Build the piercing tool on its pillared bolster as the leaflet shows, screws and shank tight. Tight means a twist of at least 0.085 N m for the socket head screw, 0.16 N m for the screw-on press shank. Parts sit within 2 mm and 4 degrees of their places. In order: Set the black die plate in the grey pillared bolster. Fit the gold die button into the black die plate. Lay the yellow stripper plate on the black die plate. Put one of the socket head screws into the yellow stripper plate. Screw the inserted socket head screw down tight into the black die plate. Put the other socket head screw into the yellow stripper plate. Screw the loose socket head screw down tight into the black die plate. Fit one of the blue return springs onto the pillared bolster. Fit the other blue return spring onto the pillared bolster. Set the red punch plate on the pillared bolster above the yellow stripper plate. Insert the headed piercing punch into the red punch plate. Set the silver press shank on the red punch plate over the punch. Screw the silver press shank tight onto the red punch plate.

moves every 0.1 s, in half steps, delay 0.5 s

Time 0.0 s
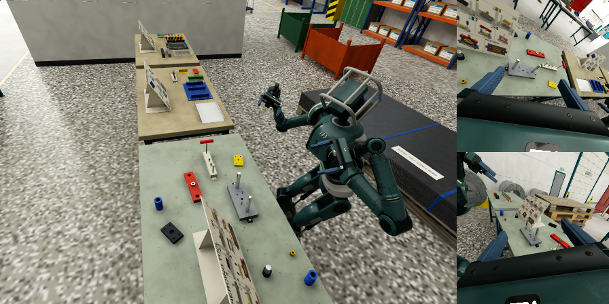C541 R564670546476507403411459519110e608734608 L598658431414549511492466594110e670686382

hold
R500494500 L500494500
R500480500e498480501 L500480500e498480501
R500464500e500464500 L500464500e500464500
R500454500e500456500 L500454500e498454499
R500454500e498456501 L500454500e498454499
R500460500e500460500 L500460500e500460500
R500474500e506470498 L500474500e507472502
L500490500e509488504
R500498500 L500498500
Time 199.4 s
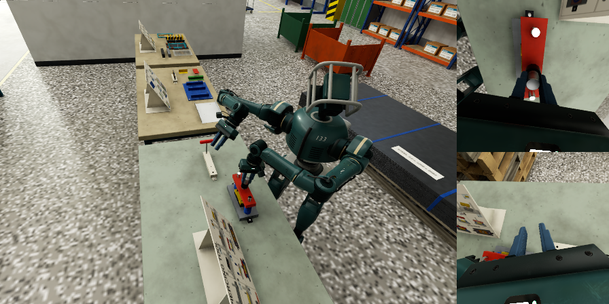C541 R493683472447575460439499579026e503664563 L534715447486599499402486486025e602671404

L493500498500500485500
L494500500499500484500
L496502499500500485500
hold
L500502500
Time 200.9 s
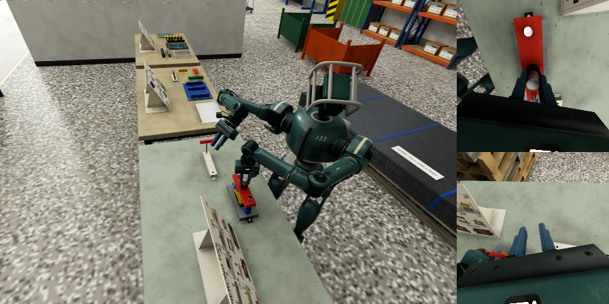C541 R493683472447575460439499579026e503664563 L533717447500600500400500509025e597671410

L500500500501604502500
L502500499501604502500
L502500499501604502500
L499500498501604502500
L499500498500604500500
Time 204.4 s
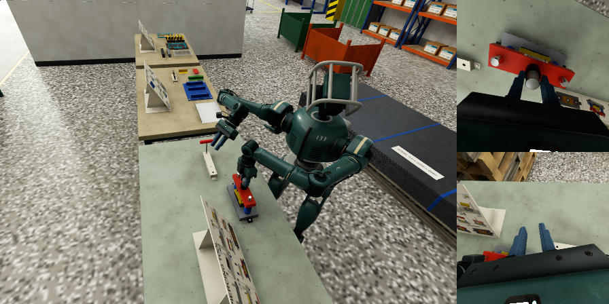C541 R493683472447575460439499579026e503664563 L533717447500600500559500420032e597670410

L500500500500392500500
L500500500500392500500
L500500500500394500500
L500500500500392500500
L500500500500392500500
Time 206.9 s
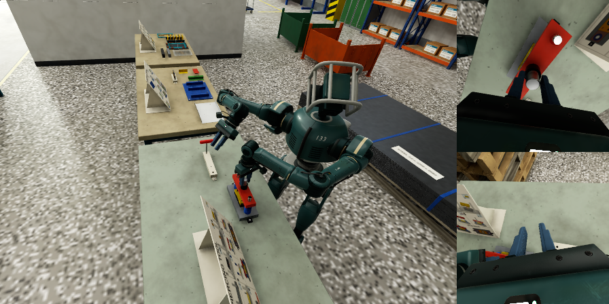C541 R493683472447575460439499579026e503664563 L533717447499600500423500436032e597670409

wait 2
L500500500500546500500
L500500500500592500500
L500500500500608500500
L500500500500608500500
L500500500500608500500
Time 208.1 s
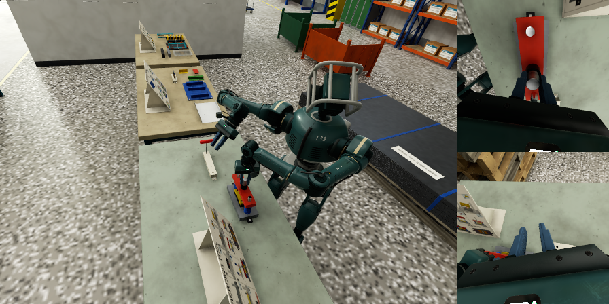C541 R492683472447575460439499579026e503664563 L533717447500600500401500515024e597670410

L500500500501608502500
L500500500500608500500e500510500
L500500500501608502500
L502500499501608502500
L500500500501608502500
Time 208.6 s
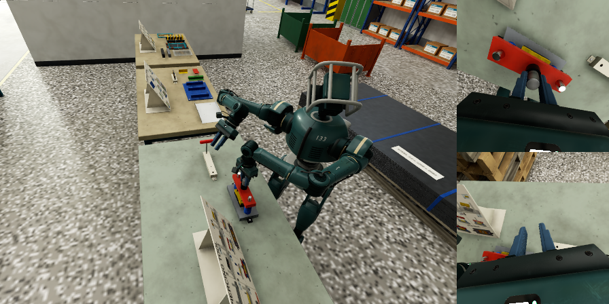C541 R492683472447575460439499579026e503664563 L533717447500600500452500588024e597669410

L500500500501606502500
L500500500501606502500
L500500500501608502500
L499500498500608500500
L499500498500608500500
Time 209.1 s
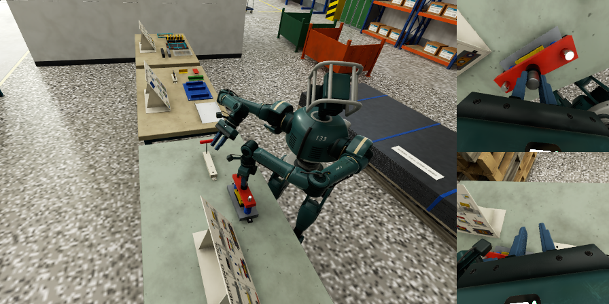C541 R492683472447575460439499579026e503664563 L533717447500600500559500581024e597670410

L499500498501608502500
L499500498501608502500
L499500498500608500500
L499500498500608500500
L500500500501608502500
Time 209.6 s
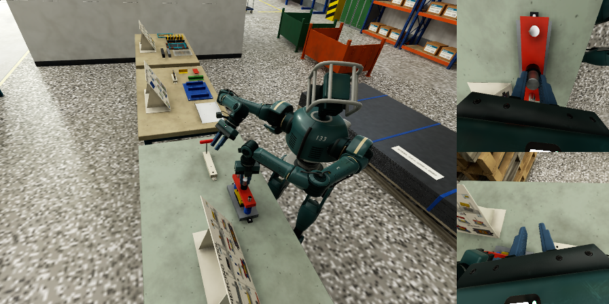C541 R493683472447575460439499579026e503664563 L533717447500600500600500492024e597670410

L500500500500608500500
L500500500500608500500
L500500500501600502510
L500500500500562500508
L500500500500522500500
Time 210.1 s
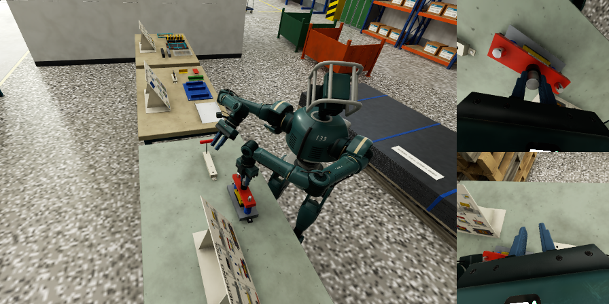C541 R493683472447575460439499579026e503664563 L533717447500600500554500416024e597669410

hold
L500500500500492500500
L500500500500454500500
L500500500500414500500
L500500500500396500500e500508500
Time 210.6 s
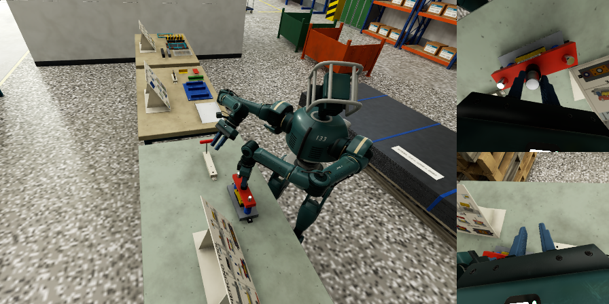C541 R493683472447575460439499579026e503664563 L533717447500600500469500405032e597669410

L500500500500394500500
L500500500500392500500
L500500500500394500500
L500502500500394500500
L500500500500392500500
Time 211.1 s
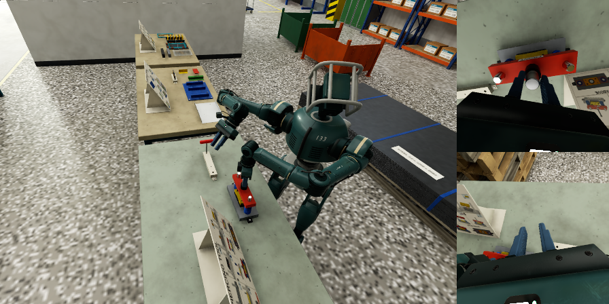C541 R493683472447575460439499579026e503664563 L533717447500600500512500401032e597669410

L500500500500392500500
L500500500501394502500
L500500500501392502500
L500500500502392499500
L500500500502394499500
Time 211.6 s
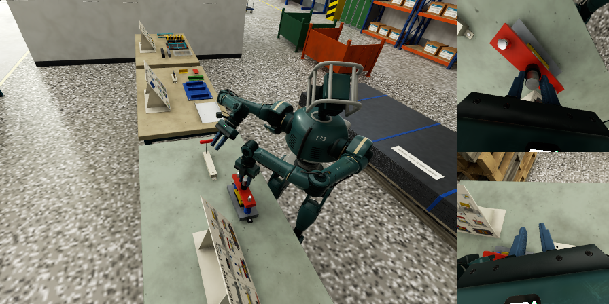C541 R492683472447575460439499579026e503664563 L533717447500600500591500458032e597670410

L500500500500394500500
L500500500500394500500
L500500500500394500500
L500500500500392500500
L500500500500392500500
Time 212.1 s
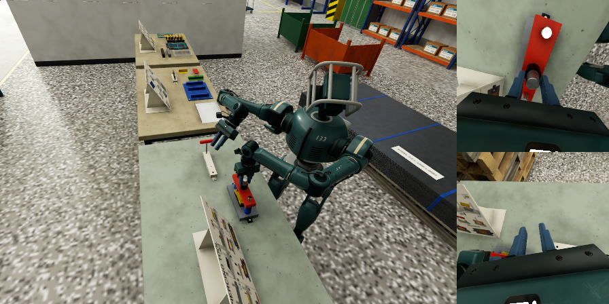C541 R493683472447575460439499579026e503664563 L533717447500600500583500556032e597670409

L500500500500392500500e500508500
L500500500500394500500
L500500500502394499500
L501500502502392499500
L500500500500392500500
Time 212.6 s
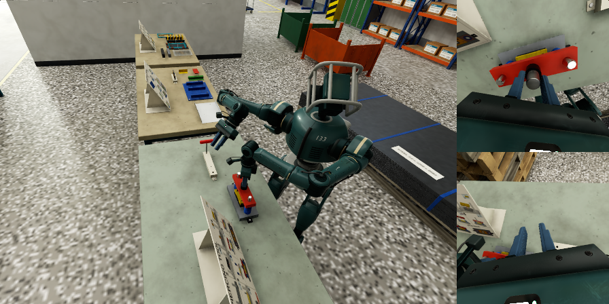C541 R492683472447575460439499579026e503664563 L533717447500600500507500600032e597669409

L500500500500394500500
L500500500500392500500
L500500500500392500500
L500500500500392500500
L500500500502400499500
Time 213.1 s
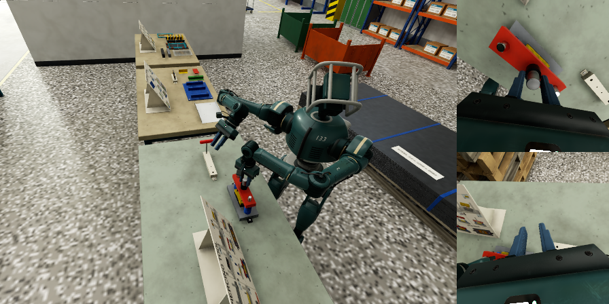C541 R493683472447575460439499579026e503664563 L533717447500600500413499549032e597670409

L500500500502438499500
hold
hold
L500500500500500500468
hold
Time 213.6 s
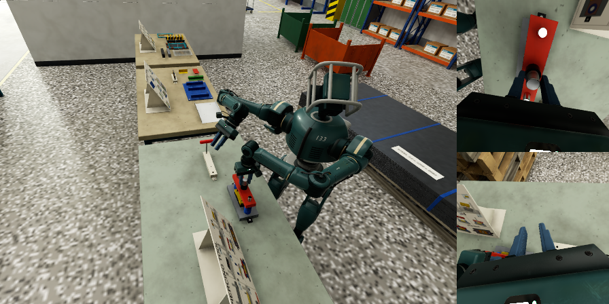C541 R492683472447575460439499579026e503664563 L533717447499600500408499460032e597670409

hold
hold
hold
hold
L500500500500546500500
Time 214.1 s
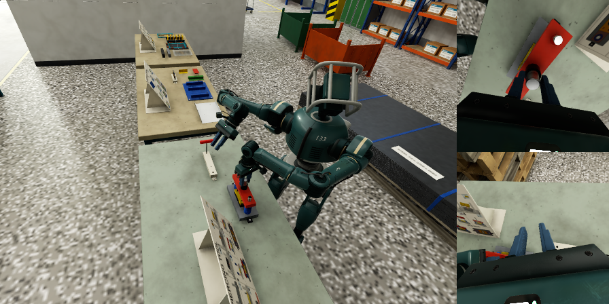C541 R492683472447575460439499579026e503664563 L533717447499600500423500436028e597671409

L500500500500592500500
L500500500498608501500
L500500500498608501500
L500500500498608501500
L500500500498606501500
L500500500498608501500
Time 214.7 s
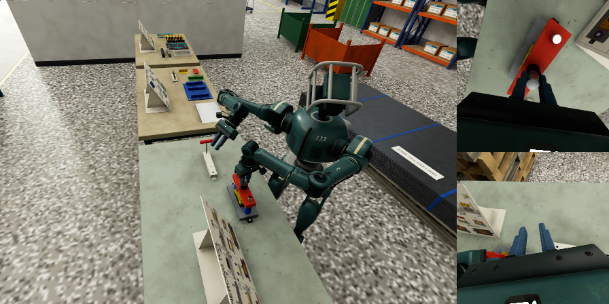C541 R492683472447575460439499579026e503664563 L533717447499600500410500456024e597670409

L500500500498608501500
L500500500499608502500
L500500500499606502500
L500500500499608502500
L500500500501608502500e501506498
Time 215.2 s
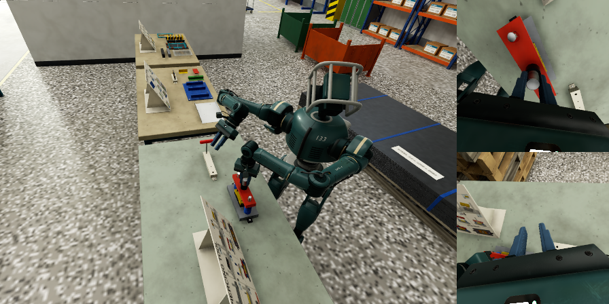C541 R492683472447575460439499579026e503664563 L533717447500600501416500554024e597670410

L500500500501606502500
L500500500501608502500
L500500500501608502500
L500500500501606502500
L500500500501608502500
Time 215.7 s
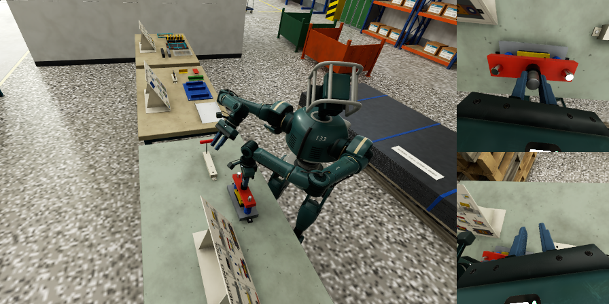C541 R492683472447575460439499579026e503664563 L533717447500600500502500600024e597670410

L499500498502608501500
L499500498502608501500
L500500500501608502500
L500500500500606500500
L500500500500608500500
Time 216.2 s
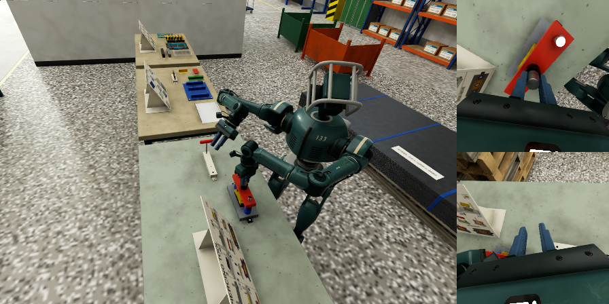C541 R492683472447575460439499579026e503664563 L533718447500600499586500551024e597669410

L500500500501608502500
L499500498500608500500
L500500500500608500500
L500500500500606500500e500508500
L500500500500606500500
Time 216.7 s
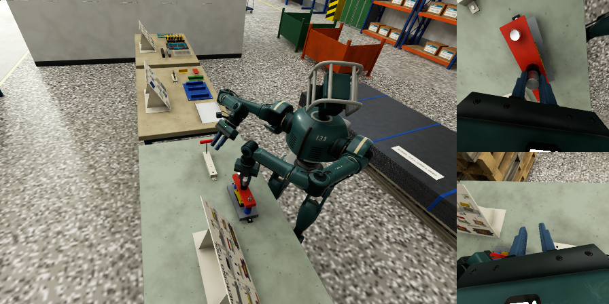C541 R493683472447575460439499579026e503664563 L533718447500600500588500453024e597669410

L500500500500600500510
L500500500500562500508
L500500500500522500500
hold
L500500500500492500500
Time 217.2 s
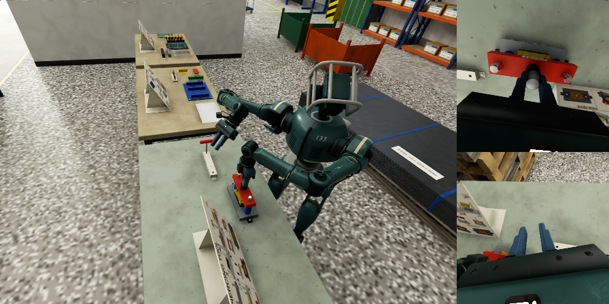C541 R492684472447575460439499579026e503664563 L533718447500600500516500401024e597670410

L500500500500454500500
L500500500500414500500
L500500500500396500500
L500500500500392500500
L500500500500394500500
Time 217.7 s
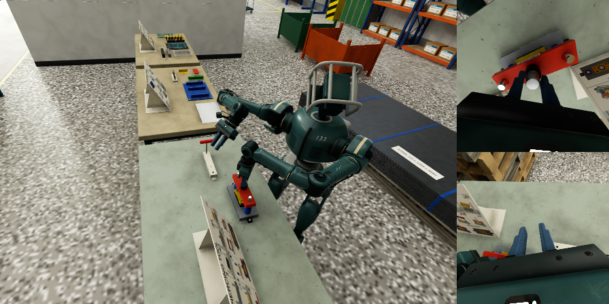C541 R492683472447575460439499579026e503664563 L533718447500600500468500405032e597670410

L500500500500394500500
L500500500500392500500
L500500500502392501500
L500500500501394502500
L500500500500392500500
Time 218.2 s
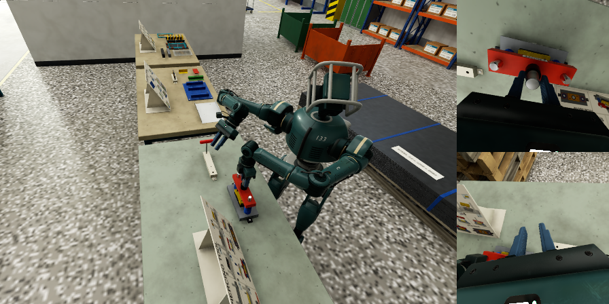C541 R493683472447575460439499579026e503664563 L533718447500600500550500413032e597670410

L500500500500392500500
L500500500502392499500
L500500500502394499500e498510501
L500500500500392500500
L500502500500392500500
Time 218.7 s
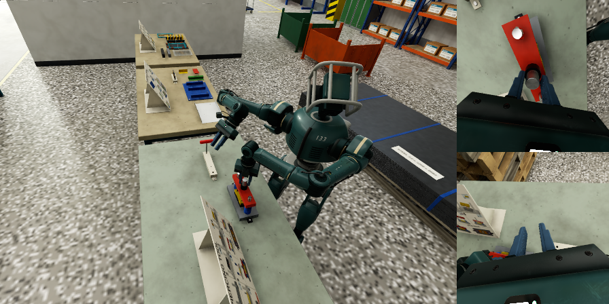C541 R493683472447575460439499579026e503664563 L533718447499600500600501497032e597669410

L500500500500394500500
L500500500500392500500
L500500500500392500500
L500500500500392500500
L500500500500392500500
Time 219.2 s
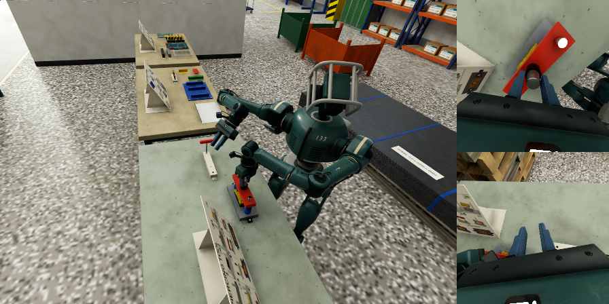C541 R492683472447575460439499579026e503664563 L533718447500600500554500584032e597671409

L500500500500394500500
L500500500502394499500
L500500500502394499500
L500500500500392500500
L501500502500392500500
